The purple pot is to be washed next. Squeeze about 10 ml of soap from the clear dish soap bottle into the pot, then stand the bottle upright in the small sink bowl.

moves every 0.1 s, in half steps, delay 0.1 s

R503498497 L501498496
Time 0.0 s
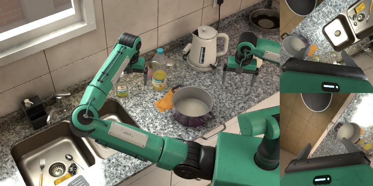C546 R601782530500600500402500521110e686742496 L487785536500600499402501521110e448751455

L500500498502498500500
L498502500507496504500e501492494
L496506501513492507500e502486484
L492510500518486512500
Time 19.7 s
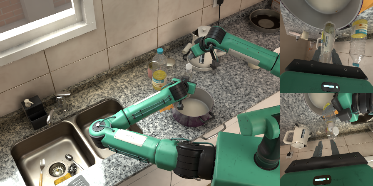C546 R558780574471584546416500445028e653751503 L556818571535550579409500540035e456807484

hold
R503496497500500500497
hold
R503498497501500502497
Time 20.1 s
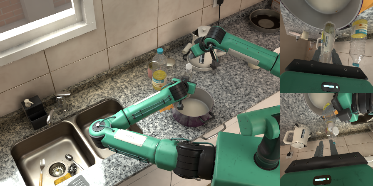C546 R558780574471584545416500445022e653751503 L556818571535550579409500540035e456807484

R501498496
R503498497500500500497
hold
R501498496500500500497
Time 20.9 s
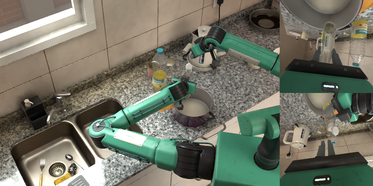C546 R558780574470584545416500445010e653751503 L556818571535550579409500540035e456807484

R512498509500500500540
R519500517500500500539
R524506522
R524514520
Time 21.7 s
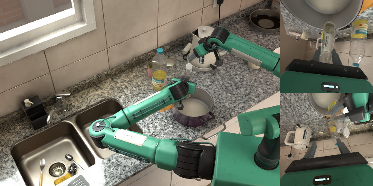C546 R563785579470584545416500445071e656754504 L556818571535550579409500540035e456807484

R491504467
R491500467
R495498470
R494498474
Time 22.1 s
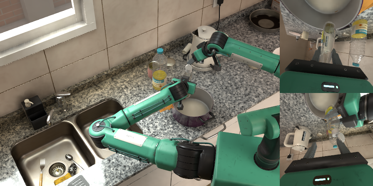C546 R561786572470584546416500445071e658753504 L556818570535550579409500540035e456807484

R495498476
R496498483
R499498487
R500498492
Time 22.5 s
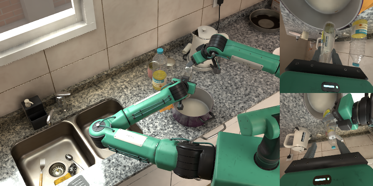C546 R560786569470584546416500445071e659753504 L556818571535550579409500540035e456807484

hold
hold
hold
hold
R503496495
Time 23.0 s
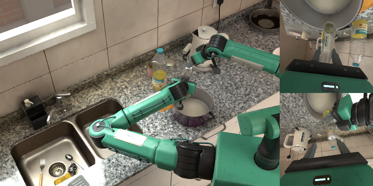C546 R559786569470584545416500445071e659753504 L556818571535550579409500540035e456807484

hold
R503496495
hold
hold
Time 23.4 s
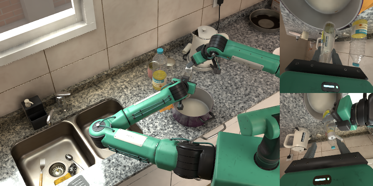C546 R560786569470584545416500445071e659752504 L556818571535550579409500540035e456807484

R504488499 L500498500503502505508
R506476501 L499498504506504510500
R510464502498502500500 L496496507512506519500
R517458498496506499505 L493494511516508528500
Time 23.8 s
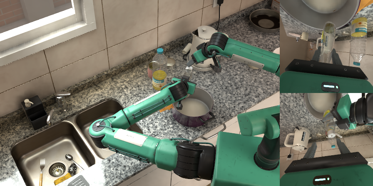C546 R560783569470584545416500445071e659752503 L556818571534550580409494542036e456807484

R530460485492514498500 L492494515521512540500
R542470469486520499508 L491494519526516547500
R555486449480528497500 L488494524530518554500
R565500435474534496507 L488492526533520561500
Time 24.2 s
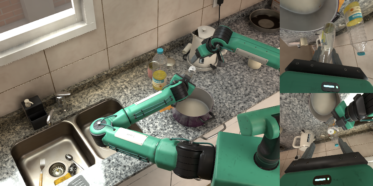C546 R569776564478589540409496458082e663746501 L553817576527544586424455547036e457807486

R568508430472536495500 L490492526535520562500
R569510426470536495507 L494492525535520562500
R567510426470536495500e539486491 L499492522535520562500e504494509
R567510426470536495507 L504492519535518562500e502494509
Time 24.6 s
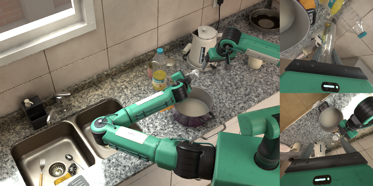C546 R581778551488595528402494481096e670743500 L551816582522535591455421542036e458806486

R567510426470538495500 L506490518535518562500
R565510425471536493505 L513490515535520562500
R559508432475532494500 L515490514537520562500
R551506442478528497500 L517492514536520564500
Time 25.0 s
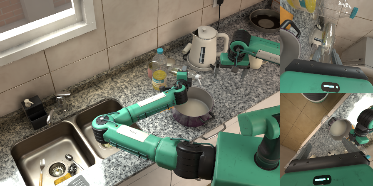C546 R596781535498600508401497511108e682741497 L553815586523520595508402518036e459805489

R537502457484520498500 L518492512536520564500
R523502473488512497500 L520492513536520564500
R510500484 L520492513538520567500
R504500493 L520494511536520564500
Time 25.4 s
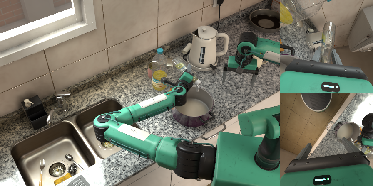C546 R601781530500600500402500521108e686742496 L557814589530509595548413493036e459805490

L522494509534520564500e504482511
L523492508533520561500e504482511
L525492508532518557500e505488512
L523494506528514548500e507492512
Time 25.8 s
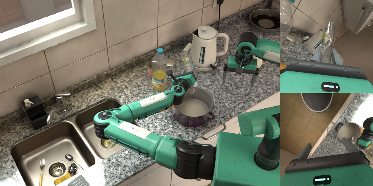C546 R601781529500600500402500521108e686742496 L561813592541502591578448466036e460802491

L522494503523510540500
L518494500517508531500
L515496497513506524500
L511496496509504514500
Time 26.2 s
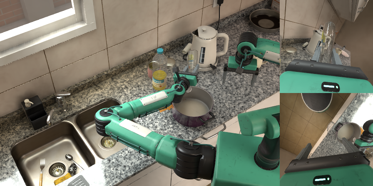C546 R601781529500600500402500521108e686742496 L565812593548500588586477454036e461800493

L507496496
hold
L503496497500500500500
hold
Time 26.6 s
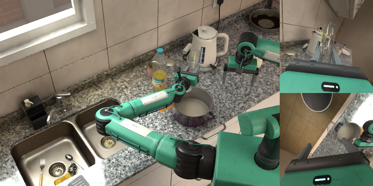C546 R601781529500600500402500521108e686742496 L566812593549500587586482452036e462800494

hold
hold
hold
hold
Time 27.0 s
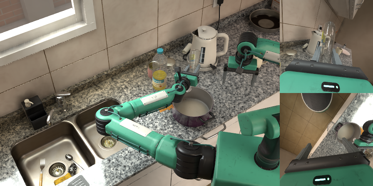C546 R601781529500600500402500521108e686742496 L566812593549500587586482452036e462800494

hold
hold
hold
L500496498500500500505
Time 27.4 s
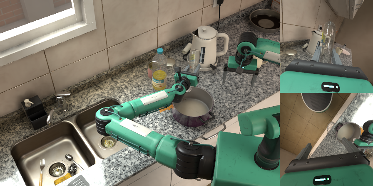C546 R601781529500600500402500521108e686742496 L566812593549500587586482452036e462800494

hold
hold
hold
hold
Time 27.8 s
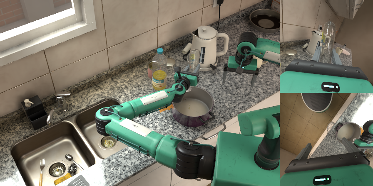C546 R601781529500600500402500521108e686742496 L566812593549500587586482452035e462800494

hold
hold
hold
hold
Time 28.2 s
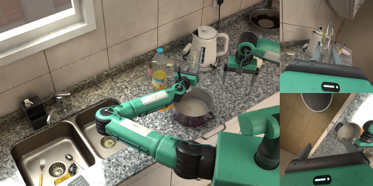C546 R601781529500600500402500521108e686742496 L566812593549500587586482452035e462800494

hold
hold
hold
hold
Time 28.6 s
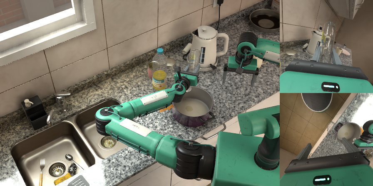C546 R601781529500600500402500521108e686742496 L566812593549500587586482452035e462800494

hold
hold
hold
hold
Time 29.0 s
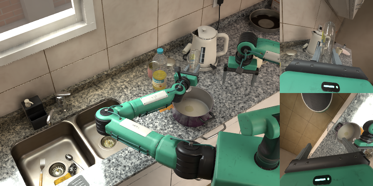C546 R601781529500600500402500521108e686742496 L566812593549500587586482452035e462800494

hold
hold
hold
hold
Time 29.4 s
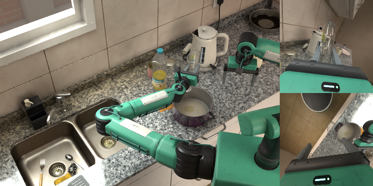C546 R601781529500600500402500521108e686742496 L566812593549500587586482452035e462800494

hold
hold
hold
hold
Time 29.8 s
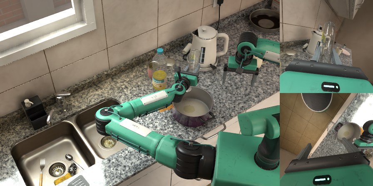C546 R601781529500600500402500521108e686742496 L566812593549500587586482452035e462800494

hold
hold
hold
hold
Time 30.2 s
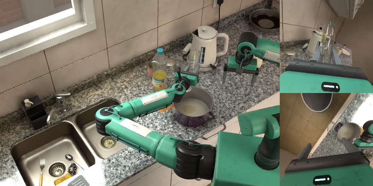C546 R601781529500600500402500521108e686742496 L566812593549500587586482452035e462800494

hold
hold
hold
hold
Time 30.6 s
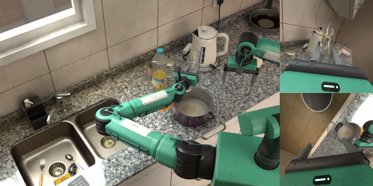C546 R601781529500600500402500521108e686742496 L566812593549500587586482452035e462800494

hold
hold
hold
hold
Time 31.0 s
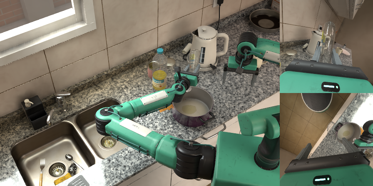C546 R601781529500600500402500521108e686742496 L566812593549500587586482452035e462800494

L496500493499498496508
L490500489496496491500
L479502485492494482500
L470504479489490471500
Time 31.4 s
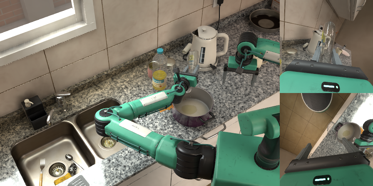C546 R601781529500600500402500521108e686742496 L564812592547499588586477454036e461800493

L459510472485486461500
L450512468482484453500
L441512463480482444500
L431514461478480439500
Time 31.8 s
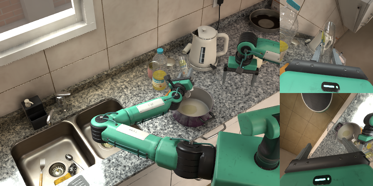C546 R601781529500600500402500521108e686742496 L553815585535497593575442470036e455803484

L427516462478478437500
L423516467480478436500
L421514471483476434500
L415512476485474435500
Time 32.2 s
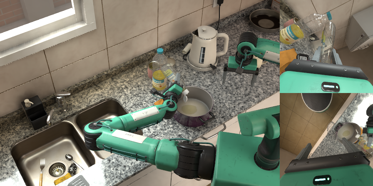C546 R601781529500600500402500521108e687742496 L539819579521498598548413488036e451801476

L413512477487474433500
L410512481489474434500
L408510482491472434500
L407512484493472437500
